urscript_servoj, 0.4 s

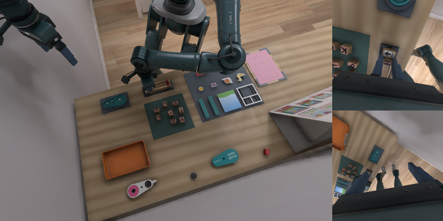R joints 93 12 -62 58 77 -115 44, 567 -103 1105, 0 0 -100, 0 -100 0, 110. L joints 67 33 -83 104 -110 89 26, 422 108 842, -1 0 -100, -68 -73 0, 23. Torso joints 389. Base. Camera 707 397 1532, -30 -22 -93, -50 87 -4
servoj([1.6200, 0.2125, -1.0883, 1.0132, 1.3373, -2.0114, 0.7601]) # right
rq_move(0) # right
servoj([1.1682, 0.5767, -1.4419, 1.8070, -1.9130, 1.5603, 0.4590]) # left
rq_move(202) # left
set_torso([0.389])
set_base([0.000, 0.000, 0.0000])

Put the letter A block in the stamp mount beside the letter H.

servoj([1.1668, 0.5760, -1.4432, 1.8062, -1.9148, 1.5582, 0.4590]) # left
rq_move(176) # left
set_base([0.000, 0.000, -0.0003])
